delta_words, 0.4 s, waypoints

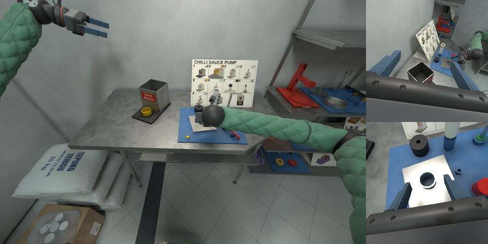R 114 475 548, -2 69 72, 100 0 2, 71. L -331 88 678, 90 32 30, 27 13 -95, 110. Base. Camera 542, 0 67 74, 100 0 0

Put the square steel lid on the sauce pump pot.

R down 29 away 20 tipaway 0 L away 1 B500500500
